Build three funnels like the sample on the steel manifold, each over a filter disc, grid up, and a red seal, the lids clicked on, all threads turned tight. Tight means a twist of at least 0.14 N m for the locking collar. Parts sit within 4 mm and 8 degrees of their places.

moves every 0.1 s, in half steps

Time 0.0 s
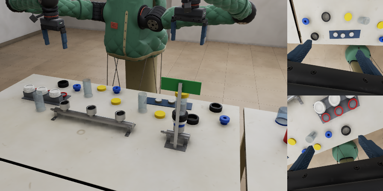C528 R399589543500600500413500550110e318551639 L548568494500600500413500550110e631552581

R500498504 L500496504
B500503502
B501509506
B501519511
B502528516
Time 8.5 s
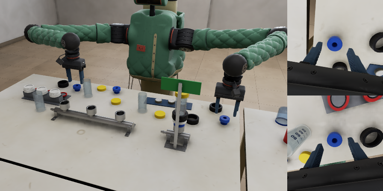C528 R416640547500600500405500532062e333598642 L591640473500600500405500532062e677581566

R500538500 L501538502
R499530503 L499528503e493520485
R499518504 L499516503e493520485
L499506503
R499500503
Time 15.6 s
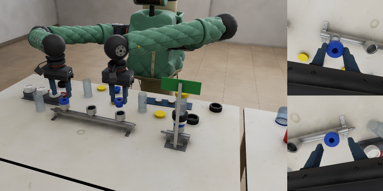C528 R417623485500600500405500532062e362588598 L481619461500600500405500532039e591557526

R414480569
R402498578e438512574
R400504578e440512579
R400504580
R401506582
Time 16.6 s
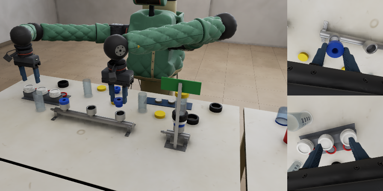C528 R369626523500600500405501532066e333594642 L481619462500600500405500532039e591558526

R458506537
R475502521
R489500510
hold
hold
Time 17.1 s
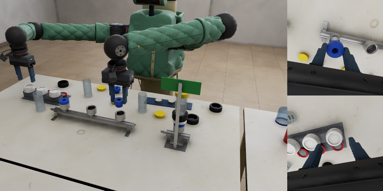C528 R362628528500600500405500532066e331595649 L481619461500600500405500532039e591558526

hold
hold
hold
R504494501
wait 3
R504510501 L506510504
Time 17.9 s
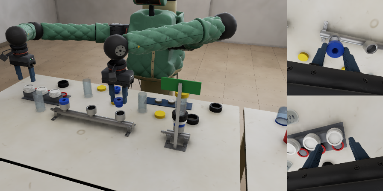C528 R362627528500600500405500532066e331595649 L481619461500600500405500532039e591558526

R506526500 L507522508
R506538500 L506532506
R504540501 L503532503
R503538501 L503532501
R501534502 L503528503
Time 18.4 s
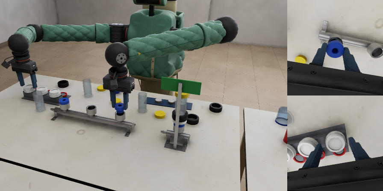C528 R363637528500600500405500532066e330599649 L482627462500600500405500532039e593561525

R503522501 L503522503e482516491
R503512501 L503518501
L501510502
L501506502
R503496501
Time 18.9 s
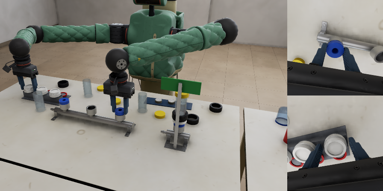C528 R363641528500600500405500532066e330600649 L482631462500600500405500532039e593563524

hold
hold
R503496501500500500474 L503498501500500500523
hold
hold
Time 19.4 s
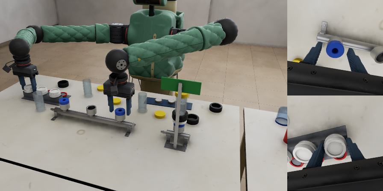C528 R363641528500600500405500532052e330600649 L482632462500600500405500532062e593563524

hold
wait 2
R503490501 L503484503
R503476501 L503464503
R503458501 L499450522
R503442503 L493452555e496478508
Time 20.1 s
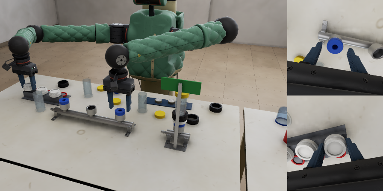C528 R363637527500600500405500532052e330599649 L482626464500600500405500532062e593561525

R513428494 L489470592e506476511
R530412482e520466453 L485496617e509484508
R556414458e531462428 L483518630e506492504
R580430437e541466408 L481526637e503494503
R599456424e548476393 L482526639e494494502
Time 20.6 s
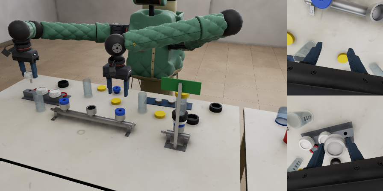C528 R372619520501600500405501532052e336590638 L477626492500600499405500532062e598554528

R603468423e555482393 L481526637e487494500
R606474420e560484391 L478524640e479492501
R603482423e564490396 L479524638e474494498
R604488421e570492394 L481522631e470494498
R604488421e575492397 L485520613e470494498
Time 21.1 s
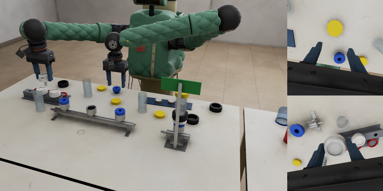C528 R398614499500600500405500532052e350585613 L472633527500600499405501532062e595550530

R600490426e576496405 L488514590
R591490433e574496414 L491510568
R573492446 L495504542
R550492462 L498500518
R529492480 L500498506
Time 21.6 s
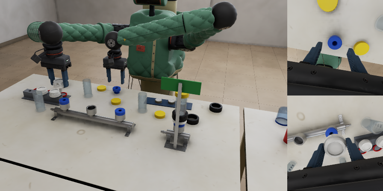C528 R419612483500600500405500532052e365582595 L469636542500600500405500532062e590547531

R513494494
R504496501
hold
hold
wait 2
R501496504
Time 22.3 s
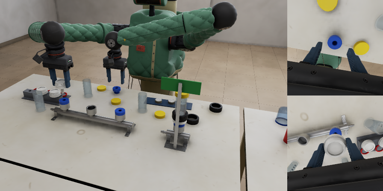C528 R420612482500600500405500532052e367582594 L469636542500600500405500532062e591547531

hold
hold
R501498502
hold
R501500502 L503500501
R503510501 L503514501
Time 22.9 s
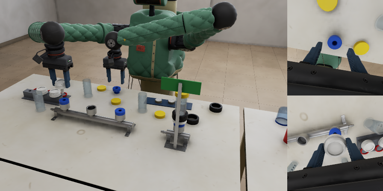C528 R420612482500600500405500532052e366582594 L469636542500600500405500532062e591547531

R503526501 L504530501
R501538502 L503540501
R501542502 L502538499
R501540502 L501530502
R501534502 L501518502
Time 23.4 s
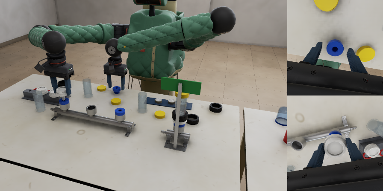C528 R420622482500600500405500532052e365587595 L470645541500600500405500532062e589552528

R503528501
R503522503
R503516503 L503496501
R501510502
hold
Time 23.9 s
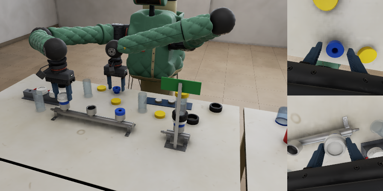C528 R420628482500600500405500532052e364590595 L470646542500600500405500532062e589553528

hold
R503500501500500500514 L502498499500500500467
hold
L501498502
hold
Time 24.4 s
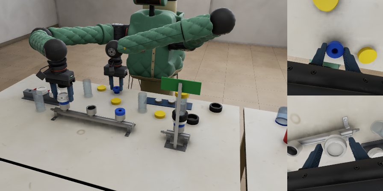C528 R420628482500600500405500532066e364591595 L470646541500600500405500532041e589553528

hold
hold
R501494502 L503494501
R501486502 L502476499e499496503
R503476501 L500456494e502488506
R503464501 L492440471e499490504
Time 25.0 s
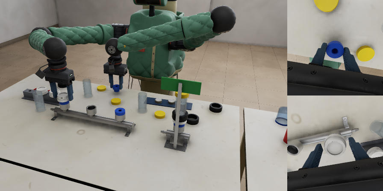C528 R420627482500600500405500532066e364590595 L470644541500600500405500532041e590550529

R499456504 L485436442e496498499
R485448518 L476446411e485508494
R467444534 L470460394e475520487
R444466559 L470468386e470524485
R425498578 L468468382e461524484
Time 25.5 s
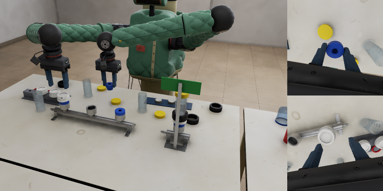C528 R415616487500600500405500532066e359585601 L464631521500600501405500532041e587550529

R414522588 L467468384e452524484
R414526588 L467468383e444526485
R416530588500500500500 L470468381e440528486
R421530584e447526581 L472470385e434528486
R427528577e456522576 L475472394e435528488
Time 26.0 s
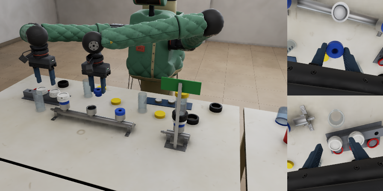C528 R391623511500600499405500532066e341591625 L455623488500600501405500532041e576554526

R440522565 L477474413e435526490
R455516549 L486482433e445524493
R471510533 L491488454
R487504517 L499492477
L500494494
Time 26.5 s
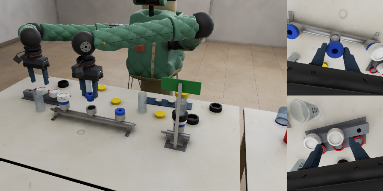C528 R380628522500600499405501532066e335594638 L451619473500600500405500532041e567557525

R503496501
hold
R501500502 L503500501
R503510501 L503510501
R503524501 L503522501
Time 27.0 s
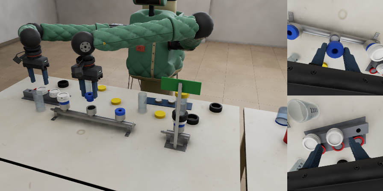C528 R380629522500600500405500532066e335594638 L451620472500600500405500532041e567557525

R503536501 L503532501
R503542501 L503534501
R503540501 L503532501
R503534501 L503526501e485522492
R501524502 L503522501e481518494
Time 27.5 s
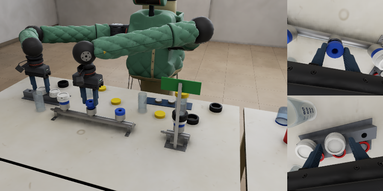C528 R380639522500600500405500532066e334598639 L451628472500600500405500532041e567561524

R501512502 L503516501
R503502501 L503512501
L503506501
hold
hold
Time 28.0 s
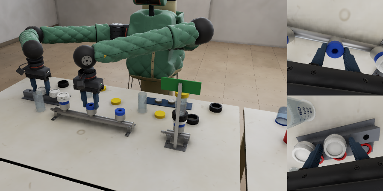C528 R380641522500600500405500532066e334599639 L451632472500600500405500532041e567562523

R503496501500500500474 L501498502498500501521
hold
L503498501500500500500
hold
R503494501 L503494503
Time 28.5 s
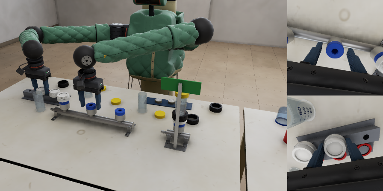C528 R380641522500600500405500532052e334599639 L451632472500600500405500532062e567562523

R503484501 L503476503
R503468501 L508456504
R501450502 L531442511500496500500
R504436501 L561444519500490500488e545478508
R526420489e519468464 L594464528500486500500e579478509
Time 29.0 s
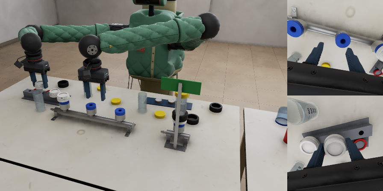C528 R381631521501600500405501532052e335596638 L459621475500600500404500528049e573557525

R551410475501500502500 L615486535500484500500e600488509
R581422454 L622502537500484500500e607500510
R600444441 L622504537500482500500e606502515
R611458435 L620506538502482499500e603504518
R614456436 L620502538502482499500e605506524
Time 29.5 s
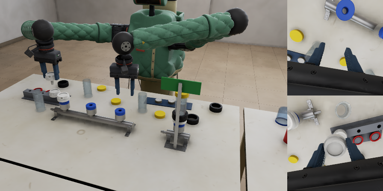C528 R403615508500600500405500532052e345586621 L489622484500600499401500513050e604553530

R618458437 L623502539502482499500e606510527
R615464436 L621502539500484500500e603516531
R617478433 L621502539500482500500e605516536
R621490432 L624506541502482499500e604524539
R619498432 L620518537502482499500e600530540
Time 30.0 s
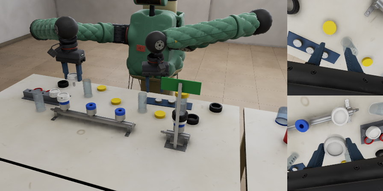C528 R433609491500600501405499532052e364580597 L520624494500600499400500498050e634556541

R617502433 L614532538502484499500e593540538
R619504432 L612542538500484500500e592548541
R615504434 L605546536500484500500e586552541
R613504434 L593544532501486497500e574548538
R613506434 L579538528501488497500e562546534
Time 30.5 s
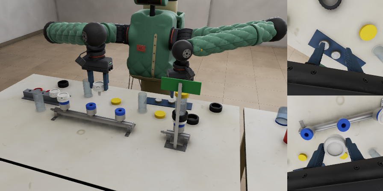C528 R463611473500600501405499532052e389579577 L547635502500600500401500484050e660567554

R604504440 L558528523500492500500e542534526
R588504449 L541518516500494500500
R562500466 L518506509
R539500478 L504500505
R518498490
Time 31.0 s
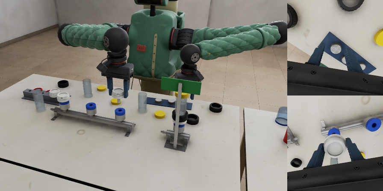C528 R481612462500600500405499532052e411578566 L554639504500600500402500481050e668572559

R506498498
hold
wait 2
R499496503
R497496503 L497496503
R495496504 L495496504
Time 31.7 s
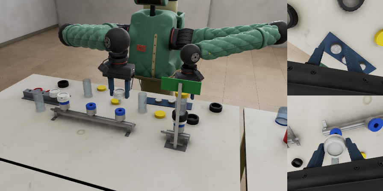C528 R482613462500600500405500532052e412578566 L554639504500600500402500480050e668572559

hold
hold
hold
L496496508500478500500
L494496513500456500500
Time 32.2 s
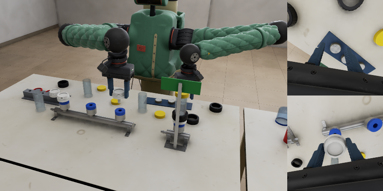C528 R482613462500600500405500532052e412578566 L554639505500600500403500476050e667572559

L491496516500436500500e487490492
L489496518500428500500e487486494
L489496516500438500500e487488492
L492496513500454500500
L496496508500476500500
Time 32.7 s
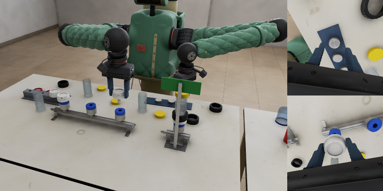C528 R481612462500600500405500532052e412578566 L551639508500600500428500430050e666569559

L499496504500492500500
hold
hold
R499510504 L499512503
R500528506 L501528502e495526485
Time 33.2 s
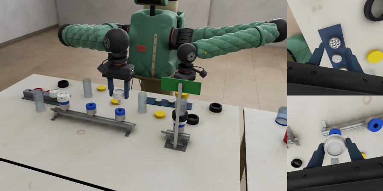C528 R482614462500600500405500532052e411579566 L551641508500600500431500428050e666569559

R499540504 L501538502e498542482
R499542503 L501536502e497534484
R499540503 L499526503e493522485
R499534504 L499512503
R499526504499500498500 L499504503
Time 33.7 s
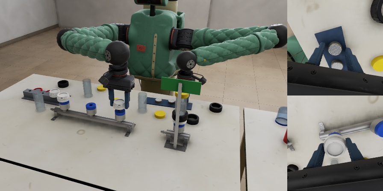C528 R482624462500600500405500532052e409584566 L552648508500600500431500428050e667575557

R499520504 L499500503
R499514503
R499508503
hold
R499498503
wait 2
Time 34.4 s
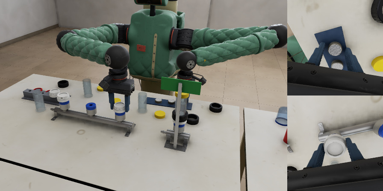C528 R482628462500600500405500532052e408587566 L552648508500600500431500428050e667576557

R499500503500500500514 L499496503499500498471
hold
L499496503500500500500
hold
R499490503 L499486503
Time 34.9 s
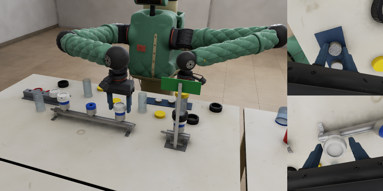C528 R482629462500600500405500532066e408587566 L552648508500600500431500428032e667575557

R499480503 L496466501
R499468503 L482446491500506500500
R499458504 L460434475500512500500e454464471
R489448510 L433436459500520500500e427456453
R469438521 L410444446499528498500e405458437
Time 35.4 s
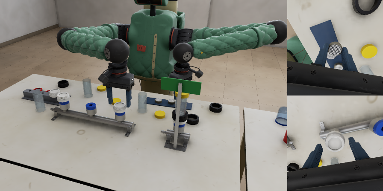C528 R481621463500600500405500532066e409583566 L544636503500600500425500433032e660569553

R439446539 L399454439497532499500e393464433
R410472558 L396458436498534501500e390470436
R395496569 L398458435499532503500e392478442
R390502573 L398456435498532501500e388484443
R392504574 L400456436498532501500e385488446
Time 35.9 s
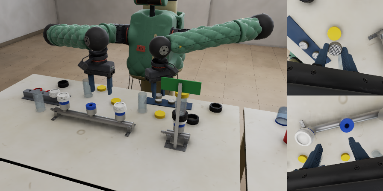C528 R460615476500600499405500532066e387581578 L519626487501600500410501457032e634560539

R390504575 L399456437498534501500e382492449
R390506573 L399458437498532501500e379496454
R390510573 L399460437498532501500e374498458
R391516572 L406462439500530500500
R391522572 L414466445500528500500
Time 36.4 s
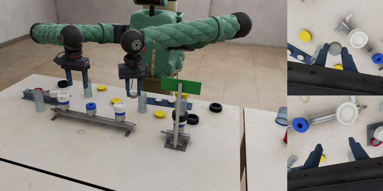C528 R431618495500600499405500532066e362585599 L493616470500600500401501485032e605557529

R393526570e431526576 L433474457498522501500
R393528570 L452484470498516501500
R402524567 L473488484498510501500
R413522561
R430516549
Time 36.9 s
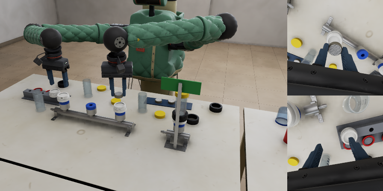C528 R405626511501600500405501532066e344591621 L481612463500600500400500498032e592558526

R452510533 L504498501
R473506520
hold
hold
hold
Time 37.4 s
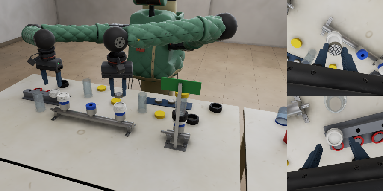C528 R398628516501600500405501532066e340593627 L481612462500600500400500498032e592558526

hold
hold
R504496501 L507496502
R506496500 L509496501
hold
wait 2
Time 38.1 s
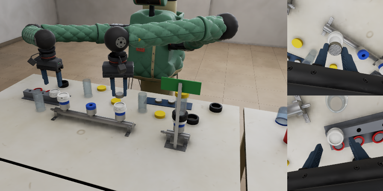C528 R398628516500600500405500532066e340593627 L482612462500600500400500498032e592558526

R503512501 L500512500
R503526501 L502526499e484516491
R502540499 L502536499
R502540499 L503530501
R503540501e502518493 L503526501
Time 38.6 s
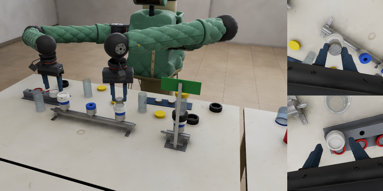C528 R398635516501600500405500532066e340596627 L482618462501600500400501498032e593560525

R503532501 L503520503
R501522504 L503512503
R503512503 L503506501
R503504501 L503502501
hold
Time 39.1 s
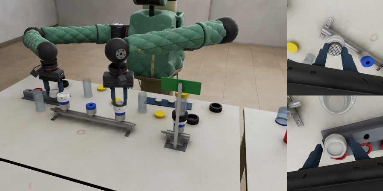C528 R398641516500600500405500532066e339598627 L482622462500600500400500498032e593561525

hold
hold
R503496501500500500474 L501500502500500500518
hold
hold
hold
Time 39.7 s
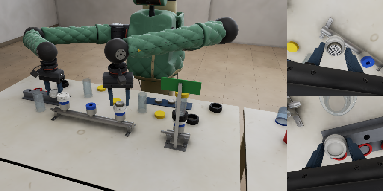C528 R398641516501600500405501532052e339598627 L482622462501600500400501498050e593562525

hold
hold
R503488501 L504486501
R503476501 L505466503
R503458501 L520452514e504488505
R503444501 L547454539e538484513
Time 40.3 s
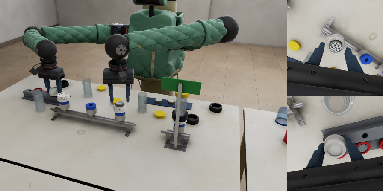C528 R398639516501600500405501532052e340596627 L482619462501600500400501498050e594559526

R511426496 L575474561e573492517
R526410483 L597502575e600506521
R549408463 L606522583e608516525
R569420443501500502500 L611532585e613524529
R585436431 L607532584e608526533
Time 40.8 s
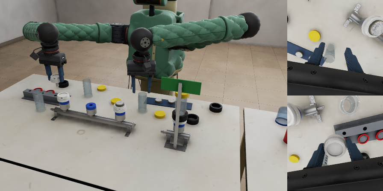C528 R407618509500600500405500532052e347587618 L506618481500600499400500498050e622559534

R591444427 L607534586e608530538
R596458423 L605540587e605536541
R598476422 L600554584e598544541
R596494423 L586562572e582544536
R597502419 L577562565
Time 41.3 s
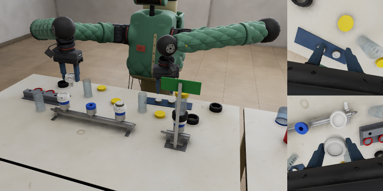C528 R431610489500600501405500532052e367580595 L531631502500600499400500498050e650567546

R589506426 L556548548
R579510435 L540534537
R561510450 L523518524
R543508466
R525502481
